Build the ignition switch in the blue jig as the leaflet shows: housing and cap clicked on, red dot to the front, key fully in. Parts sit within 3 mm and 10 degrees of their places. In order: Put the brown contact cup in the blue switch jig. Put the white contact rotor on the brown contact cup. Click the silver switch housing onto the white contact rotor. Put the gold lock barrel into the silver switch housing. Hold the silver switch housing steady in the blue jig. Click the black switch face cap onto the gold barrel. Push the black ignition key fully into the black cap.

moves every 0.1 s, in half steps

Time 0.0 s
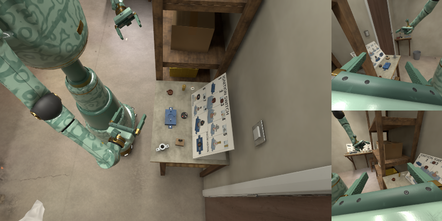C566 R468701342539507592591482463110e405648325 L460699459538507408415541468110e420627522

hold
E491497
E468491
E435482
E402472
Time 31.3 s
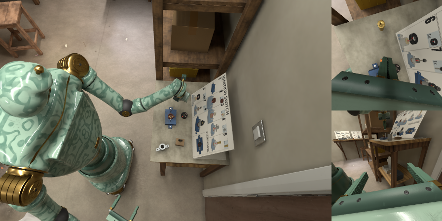C566 R453801251550507586586482452110e383748236 L528760389517595527585499448003e454734362

L437512419499442502500e465514467
L440526422501444503500e464512469
L444536430501446503500e468514483
L458544449499460502500e477516500
L476544471499476502500e484514509
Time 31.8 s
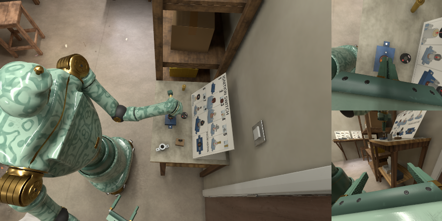C566 R453801251550507586586482452110e383748236 L515769372503595531599500490003e444738356

L488536487499488502500
L495524496
L498512499
L500506500
L500504500
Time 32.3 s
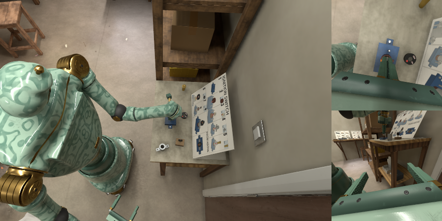C566 R453801251550507586586482452110e383748236 L514773371502595531600501493003e443739358

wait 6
L500500500
hold
hold
hold
L501502503
L501504503
L501504503
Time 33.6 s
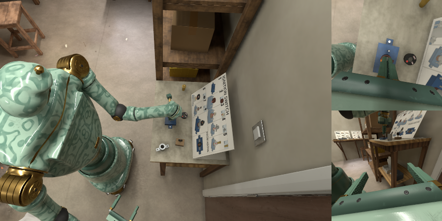C566 R453801251550507586586482452110e383748236 L514774371502595531600501493003e443740359

L500504500
L500506500
L500506500
L499508502
L497508501
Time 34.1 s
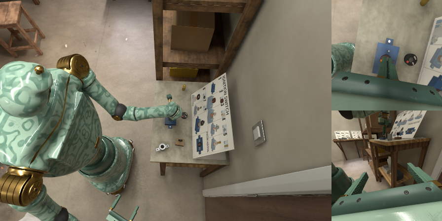C566 R453801251550507586586482452110e383748236 L514776371501595531600501493003e443740359

L498508499
L500506500
L500504500
hold
hold
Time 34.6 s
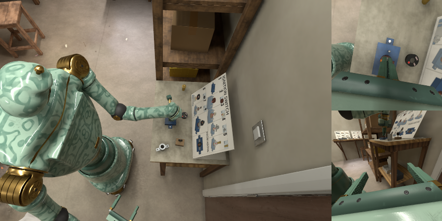C566 R453801251550507586586482452110e383748236 L514778371502595531600501493003e443740360

hold
hold
L500498500500500500510
hold
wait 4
L500494500
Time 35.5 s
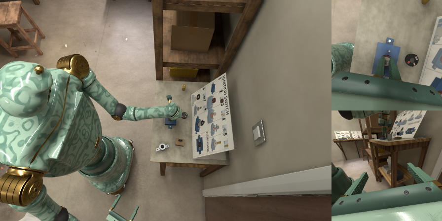C566 R453801251550507586586482452110e383748236 L514778371501595531600501493013e443740360

L500486500
L499472497501502498500
L498460493501506496508e499498491
L496446475504516489500e489506502
L496436452507530481508e478514509
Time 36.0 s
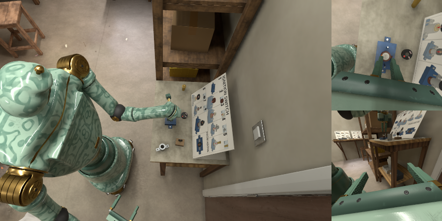C566 R453801251550507586586482452110e383748236 L514767367511594533599494484029e442740359

L494436437507540475500e473520512
L494444426504544472509e471522515
L493458421502546471500e467520520
L492472421499548472510e467520522
L490488426498550480500e469518523
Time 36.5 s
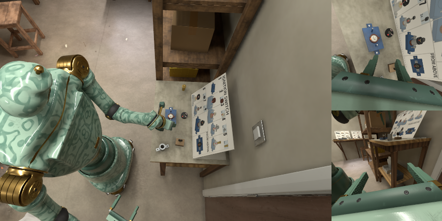C566 R453801251550507586586482452110e383748236 L512755346546586522579472445048e434746363

L489502439502552488509e475516523
L489508454506554496500e483512524
L487510464509556503508e493508525
L488510468511556504500e500506525
L489512471512554502500e500506525
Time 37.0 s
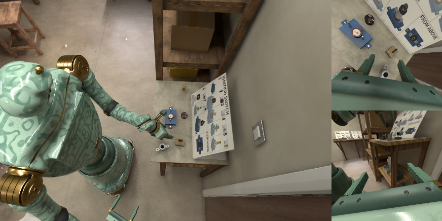C566 R453801251550507586586482452110e383748236 L508758335553585503541478411065e430748369

L487514470512554502500
L486514472513554500500
L486516472513552498500
L487520470513552498500
L487524470512554496500
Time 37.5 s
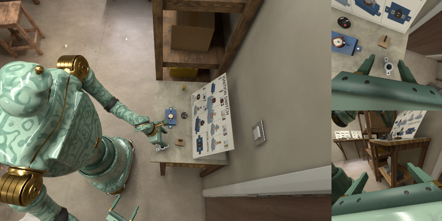C566 R453801251550507586586482452110e383748236 L505763326551585488492491401065e430750375

L486524472512552496500
L488524475510548495500
L490522480508540494500e498502525
L492516487504528495500
L496508492501516496500
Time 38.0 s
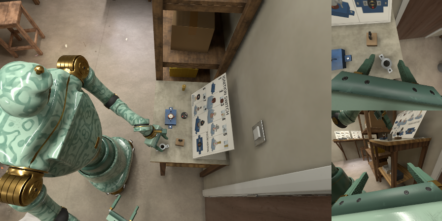C566 R453801251550507586586482452110e383748236 L502768321549584476457500410065e429750381

L497504497
hold
L500498500
hold
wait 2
L498506499500500500483
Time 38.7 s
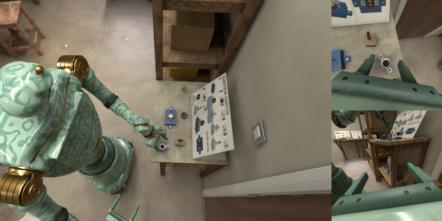C566 R453801251550507586586482452110e383748236 L502769321549584476456500410065e428750381

L499514497
L497522497
L497530497
L496534499
L498532499502502501500
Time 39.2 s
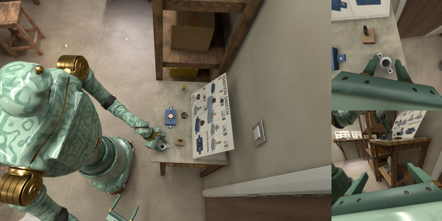C566 R453801251550507586586482452110e383748236 L501776320549584476455500410048e425751380

L497526501
L499518502500500500500
hold
hold
hold
L500500500500500500460
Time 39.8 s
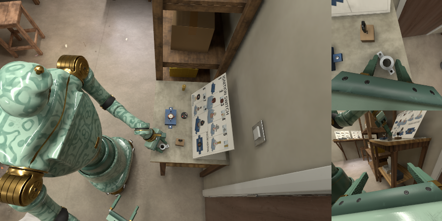C566 R453801251550507586586482452110e383748236 L501779320548584476455500411048e423752380

L500500500500500500460
L500498500500500500461
hold
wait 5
L498496499
hold
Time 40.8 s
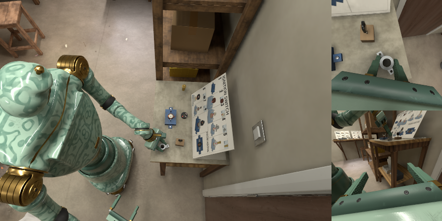C566 R453801251550507586586482452110e383748236 L501779320548584476455500411035e423752380

hold
hold
L499492502
L501480504500496500500
L505460517500480500500
L510442533500464500500
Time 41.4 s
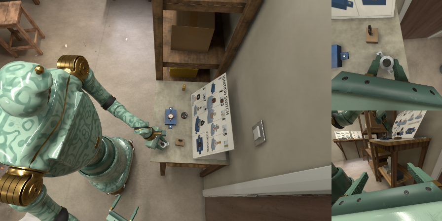C566 R453801251550507586586482452110e383748236 L502773322551584481464500407035e424751380

L514442556500452500500
L521452573500444500500e522494503
L524462584500440500500
L524472589500440500500
L524480591500440500500
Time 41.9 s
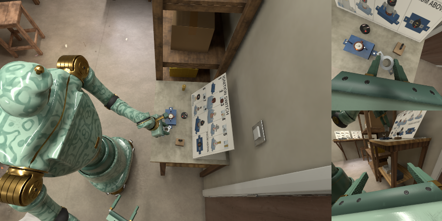C566 R453801251550507586586482452110e383748236 L508763343554584508515499401035e429750380

L523486593502440501500
L522492595502440501500e525492509
L521496592503440499500e526490511
L518504582502450501500
L515508567500464500500
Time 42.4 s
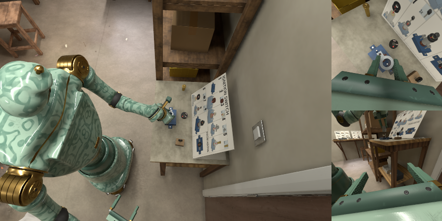C566 R453801251550507586586482452110e383748236 L514762366543584533561500421035e435748382

L508512539500480500500
L502512518
L501510504
L499506502
L498502499
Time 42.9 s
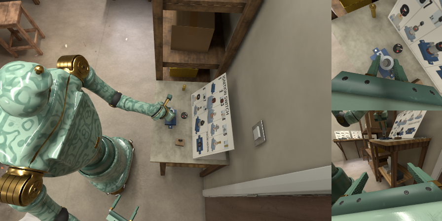C566 R453801251550507586586482452110e383748236 L515765370541584536566500425035e435748383

L498500499
L498500499
hold
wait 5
L500500500
L502504501
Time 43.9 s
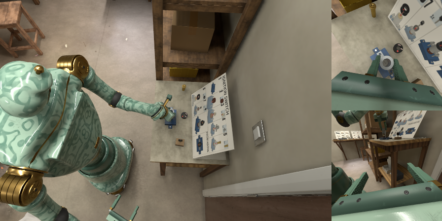C566 R453801251550507586586482452110e383748236 L515766370541584535566500424035e435748383

L502506501
L499508502
L497510501
L498510499
L500508500
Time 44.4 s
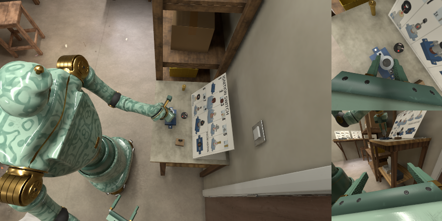C566 R453801251550507586586482452110e383748236 L515768370541584536566500425035e433749382

L500508500
L500508500
L498508499
L498508499
L500510500
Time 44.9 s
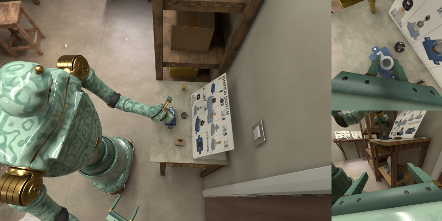C566 R453801251550507586586482452110e383748236 L515771370541584536566500424035e432749382

L499510502
L497512501
L497518501500500500500
L499522502
L499524502
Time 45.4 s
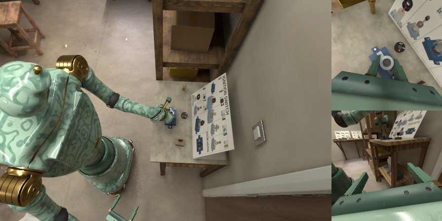C566 R453801251550507586586482452110e383748236 L515771370543583536566499425036e432749382

L502500501499500502500
L500500500
hold
hold
hold
hold
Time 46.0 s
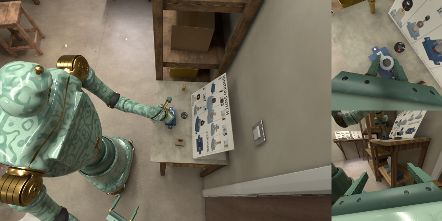C566 R453801251550507586586482452110e383748236 L515771370542583536566500424035e432749382

L500498500500500500500
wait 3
L500500500500500500510
L500500500500500500508
L497500501499500502500
hold
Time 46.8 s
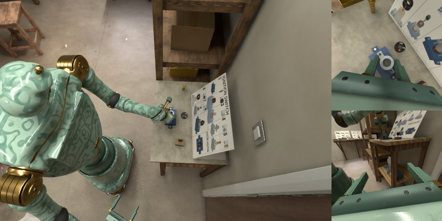C566 R453801251550507586586482452110e383748236 L515771370541584536566500424043e432749382

hold
hold
L500494500
L500486500
L499474502
L504466508500498500500
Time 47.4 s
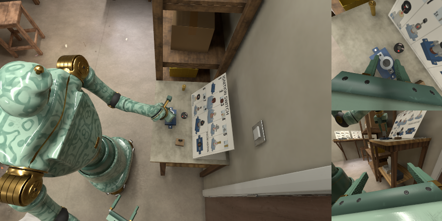C566 R453801251550507586586482452110e383748236 L515767370541584536566500425043e433749382

L515470535500494500500
L529480563500488500500
L535490582501482498500e527488531
L537496589501480498503e529486533
L538500592503480499500e528486529
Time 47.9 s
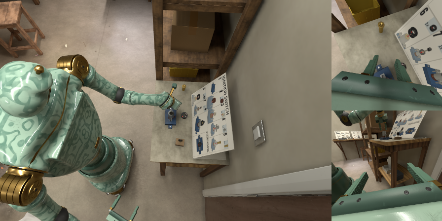C566 R453801251550507586586482452110e383748236 L524764390536583542576500435046e440746388

L540500592503480497500e528484524
L539504590503480497500e528482522
L539506590503480499500
L537512587503482499500
L534518579503484497500
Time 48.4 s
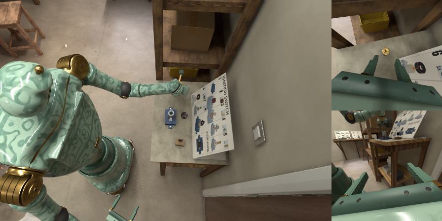C566 R453801251550507586586482452110e383748236 L535766414529582550586500450046e448740393

L524520559501488496500
L515518537501494498500
L507514517
L502510505
hold
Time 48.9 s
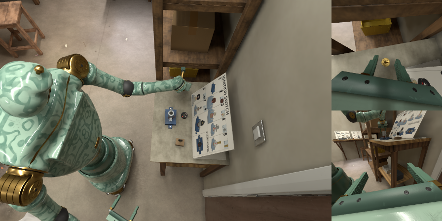C566 R453801251550507586586482452110e383748236 L538770421527581552589500453046e451738394

hold
hold
L500500500500498500500
hold
L500498500500500500500
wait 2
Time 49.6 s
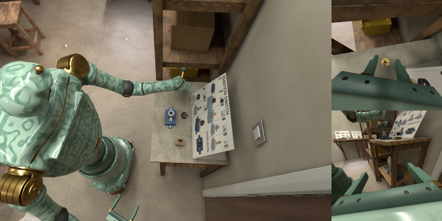C566 R453801251550507586586482452110e383748236 L538770421527581552589500454046e452738394

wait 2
L499504502500500500493
L499510502
L499518502
L500522500
L500518500
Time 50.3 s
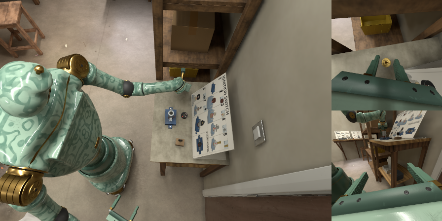C566 R453801251550507586586482452110e383748236 L538774422527581552589500454039e451738393

L500512500
L500506500
hold
hold
L500498500500502500461
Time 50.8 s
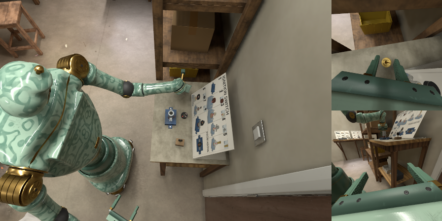C566 R453801251550507586586482452110e383748236 L538775422527581552589500454039e451738393

hold
hold
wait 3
L500492500
L498482499e499498510
L496462492500510500500
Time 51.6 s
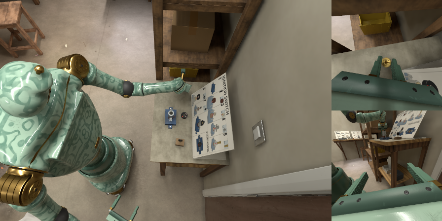C566 R453801251550507586586482452110e383748236 L538774421528581552588500453026e451738394

L496446486500522500500
L491442476500530500500
L485446465500536500500
L482454455500538500500e473512522
L480460449500536500500e474510521
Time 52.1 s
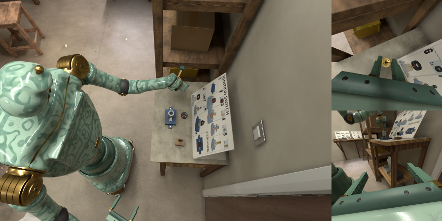C566 R453801251550507586586482452110e383748236 L535760413541581542571500430026e445741399

L477468445500536500500e476510515
L475474443500536500500e476510515
L474478440500536500500
L473480438500538500500
L471484437500538500500
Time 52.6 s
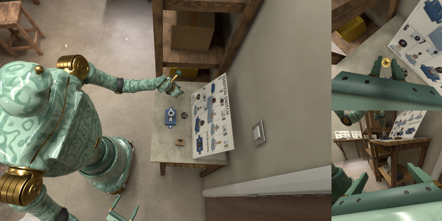C566 R453801251550507586586482452110e383748236 L528753397553581526544500410026e439744402

L471488437500538500500
L472490435500536500500
L472492435498536499500
L470496434498538499500e483506507
L469498436500536500500e483504507
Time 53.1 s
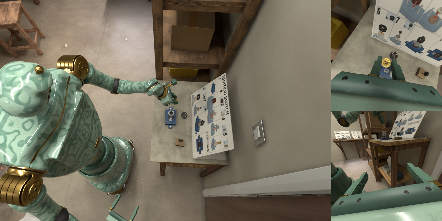C566 R453801251550507586586482452110e383748236 L520751380559580506511500401026e433746403

L472504441500530500500e484506499
L475508449500522500500
L483512469500512500500
L492512487
L497510497
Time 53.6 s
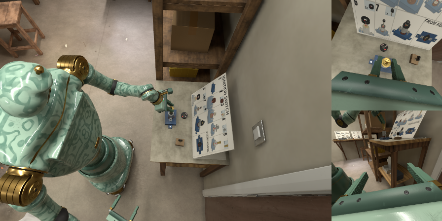C566 R453801251550507586586482452110e383748236 L515754369559580497494500400026e429748402

L500508500
hold
hold
hold
hold
L500500500
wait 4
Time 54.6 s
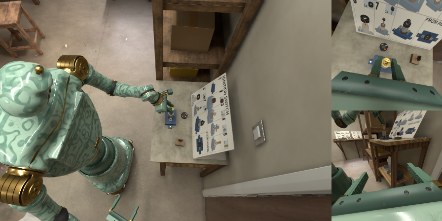C566 R453801251550507586586482452110e383748236 L515755369559580497494500400026e429748401

L498500499499504502500
L499504497499508504500
L501506498501508504500
L501504498
L501504498
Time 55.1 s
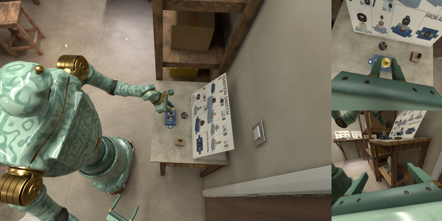C566 R453801251550507586586482452110e383748236 L515756369557582494489500401026e429748402

L498506499
L497508501
L500510500
L500510500
L500510500
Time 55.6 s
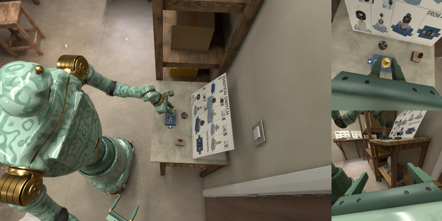C566 R453801251550507586586482452110e383748236 L515759368557582494489500401026e428748401

L498510499
L498510499
L499510502
L499510502
L498508499
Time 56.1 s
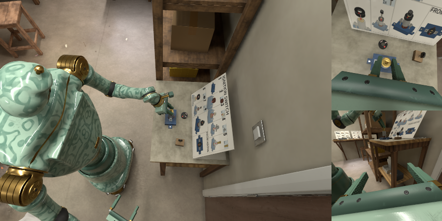C566 R453801251550507586586482452110e383748236 L515762369557582494489500401026e426749400

L498508499
L500510500
L500510500
L500510500
L498510499
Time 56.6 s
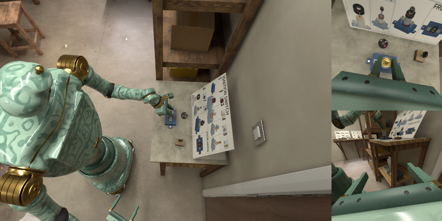C566 R453801251550507586586482452110e383748236 L515765368557582494489500401026e424750399

L497510501
L497510501
L500508500
hold
hold
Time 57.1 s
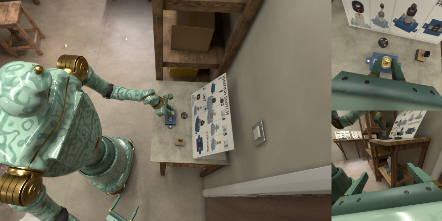C566 R453801251550507586586482452110e383748236 L515767369557582494489500401026e423750398

hold
L500500500500500500500
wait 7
L500500500500500500510
L500500500500500500508
L500502500499500502500
hold
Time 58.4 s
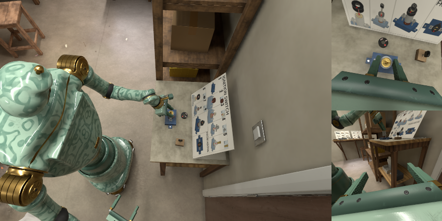C566 R453801251550507586586482452110e383748236 L515767368557582494489500401034e423750398

L500500500
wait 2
L500494500
L502488501500500500505
L514484503500498506500
L530486504500494513515
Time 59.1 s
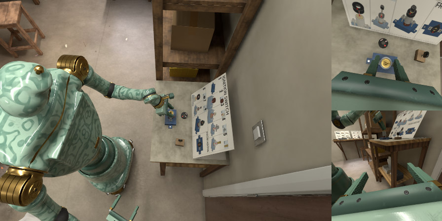C566 R453801251550507586586482452110e383748236 L516765369555583494490500401039e426749399

L546500508502490520500e570480476
L552516510502488526511e574478452
L553526506500488530500e573474441
L549532504500488532500e575468450
L545542505500488532500
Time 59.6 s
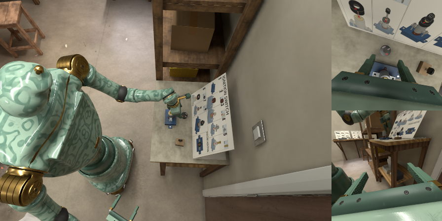C566 R453801251550507586586482452110e383748236 L530770371534594500501499400062e446743388

L538546507499488527500e561460464
L522542503499490521500e541468461
L509534499499492515500e525480471
L502524501500496506500
L502512501499498502500
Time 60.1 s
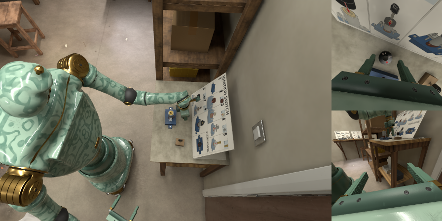C566 R453801251550507586586482452110e383748236 L536780372516599501509499400062e456735380

hold
L500500500
hold
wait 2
L499504502502502501492
L499510504
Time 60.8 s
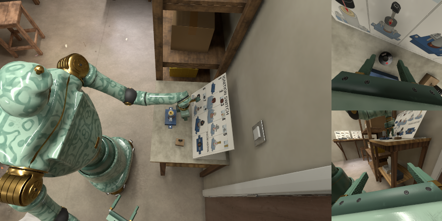C566 R453801251550507586586482452110e383748236 L536781372516599501509500400054e456735380

L501516504
L499522502
L500520500
L500514500
hold
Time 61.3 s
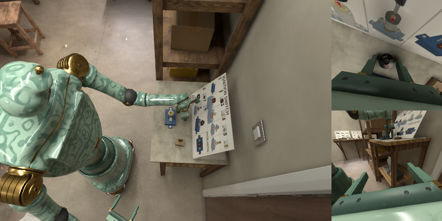C566 R453801251550507586586482452110e383748236 L536786373515599501509500400054e456735379

hold
L499500502500500500460
L499500502500500500460
L500498500500500500460
L500498500500500500490
L498498499500500500490
